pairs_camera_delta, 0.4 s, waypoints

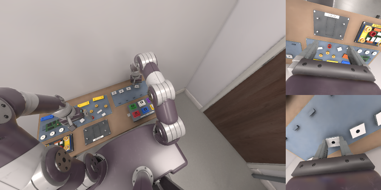R -57 -85 909, 0 54 84, -100 1 -1, 39. L -366 160 587, 0 55 84, -90 36 -24, 94. Base. Camera 743, 0 -55 -84

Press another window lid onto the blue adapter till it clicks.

R: position x=+46 y=+104 z=-109 rotation rx=-0.2 ry=-8.1 rz=-12.9 grip=-11 | L: position x=+0 y=+0 z=+0 | base forward=+0 left=+0 turn_left=+0.0
